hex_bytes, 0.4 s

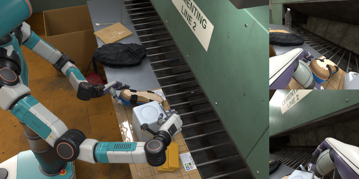R 137 861 639, -13 50 85, 87 -36 34, 10, tips 15 27 122, 15 68 123, 6 36 86, -8 32 78, -18 32 70. L -44 1021 875, 79 58 -19, -24 0 -97, 93, tips 15 10 122, 21 -104 119, 4 -105 123, -13 -106 119, -29 -101 98. Camera 1107, 0 75 67, 100 -1 0

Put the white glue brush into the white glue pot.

800800800800800800E458008008008008008008008008008008008008008008007FC7FD55C80080080000A800800800800800800800800800800800800800800800
